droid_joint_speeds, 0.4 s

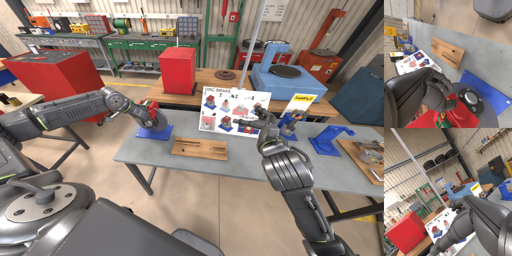R joints 31 20 -40 139 -7 -77 115, 488 -11 1193, 57 79 -23, 82 -57 9, 81, tips 13 -10 103, 18 89 104, 3 90 105, -11 90 102, -24 88 86. L joints 56 89 -64 106 87 -48 -76, 485 457 1023, 48 47 -74, -25 88 40, 23, tips 13 -22 105, 20 -56 106, 5 -58 106, -8 -34 55, -18 -33 50. Torso joints 788. Base. Camera 125 33 1460, 64 27 -72, 38 -92 0

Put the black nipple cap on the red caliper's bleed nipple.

[0.00, 0.00, 0.00, 0.01, 0.00, -0.01, 0.00, 0.00, 0.000, 0.000, 0.000, 0.000, 0.000, 0.000, 0.000, 0.000, 0.000, 0.000, 0.000, 0.000, 0.000, 0.000, 0.000, -0.12, -0.44, -0.04, -0.03, -0.11, -0.06, 0.75, 0.73, 0.000, 0.000, 0.000, 0.000, 0.000, 0.000, 0.000, 0.000, 0.000, 0.000, 0.000, 0.000, 0.000, 0.000, 0.000, 0.000, 0.000, 0.000, 0.002]
